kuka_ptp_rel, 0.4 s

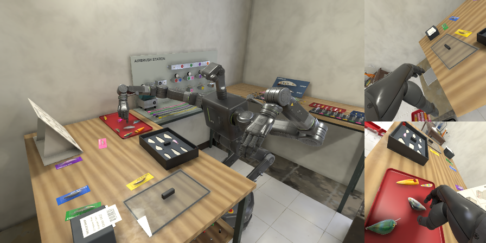R joints 116 50 -95 48 129 -89 -75, 616 -390 61, 0 0 -100, 27 96 0, 24, tips 15 20 125, 15 74 126, 7 44 75, -10 40 66, -22 39 60. L joints 80 106 -22 110 100 -94 22, 351 490 218, 0 0 -100, -98 -17 0, 96, tips 15 12 123, 21 -106 124, 4 -106 125, -13 -107 122, -28 -104 102. Torso joints 128. Base. Camera 911 929 625, -45 -79 -41, -87 49 0

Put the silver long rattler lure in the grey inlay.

R: PTP_REL {A1 -0.07, A2 2.88, A3 -2.75, A4 8.10, A5 1.11, A6 5.49, A7 2.26}
R: GRIP(24.0)
